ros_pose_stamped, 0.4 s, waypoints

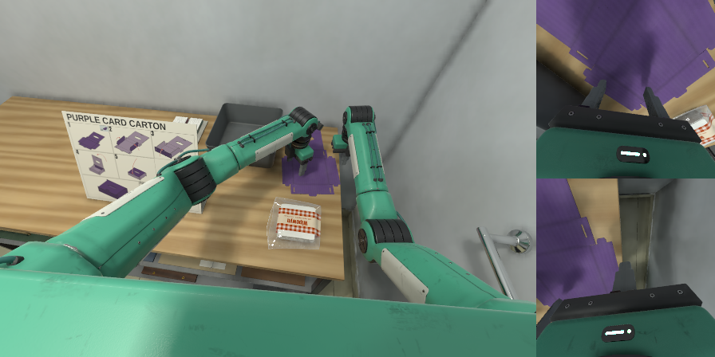R 709 -237 34, 1 -4 -100, 7 -100 4, 0. L 675 -56 34, 0 0 -100, -83 -55 0, 70. Base. Camera 130 5 697, 58 5 -81, 8 -100 0
right_pose: {position: {x: 0.7093, y: -0.2367, z: 0.0339}, orientation: {x: 0.999, y: 0.035, z: 0.002, w: 0.022}}
right_gripper: {position: 0.0000}
left_pose: {position: {x: 0.6749, y: -0.0562, z: 0.0340}, orientation: {x: 0.882, y: -0.472, z: 0.001, w: 0.001}}
left_gripper: {position: 0.0700}
base: {forward: 0.0000, left: 0.0000, turn_left: 0.000}

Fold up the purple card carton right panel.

right_pose: {position: {x: 0.7227, y: -0.2334, z: 0.0077}, orientation: {x: 0.999, y: 0.031, z: 0.002, w: 0.022}}
right_gripper: {position: 0.0004}
left_pose: {position: {x: 0.6925, y: -0.0516, z: 0.0093}, orientation: {x: 0.882, y: -0.472, z: 0.000, w: 0.001}}
base: {forward: 0.0001, left: 0.0000, turn_left: 0.000}
